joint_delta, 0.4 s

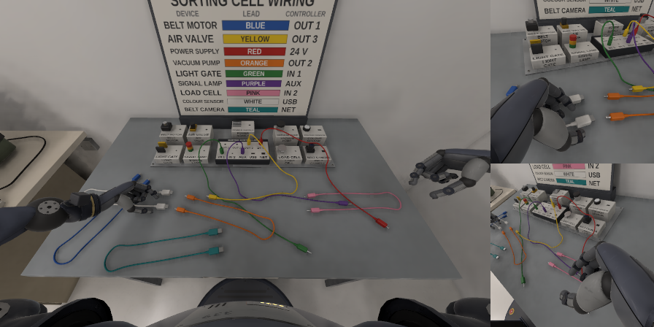R joints 37 108 -51 101 154 -70 -20, 340 -411 996, -41 64 -65, 91 35 -22, 16, tips 15 25 124, 15 68 125, 6 44 74, -10 40 66, -21 39 60. L joints 32 97 -71 124 132 -8 -12, 383 295 830, -3 -63 -78, -100 4 0, 19, tips 15 -23 125, 15 -70 125, 6 -43 75, -10 -40 66, -22 -39 60. Torso joints 631. Base. Head 0 50. Camera 126 0 1337, 64 0 -77, 0 -100 0

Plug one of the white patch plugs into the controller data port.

R500499501500499500501499t500500500i500500500m500500500r500501500l500500500 L376476596501333539654499t500500500i500500500m500500500r500500499l500500500 B500500500
